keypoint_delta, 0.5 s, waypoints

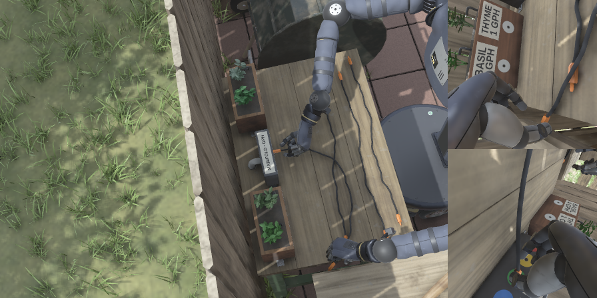R -50 1847 765, -86 49 -16, 28 18 -94, 11, tips 15 28 125, 15 66 125, 7 43 74, -10 41 66, -21 39 59. L 102 1845 358, -32 88 -34, 77 4 -63, 22, tips 37 -18 124, 15 -65 125, 6 -44 74, -10 -40 66, -21 -39 59. Base. Camera 1894, -14 91 39, 99 15 0

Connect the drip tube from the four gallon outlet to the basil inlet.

R499500500498499504501500496t500500500i500501500m499500500r500500500l500500500 L527513549480474471492474453t478489500i500500500m500500500r501500498l500500500
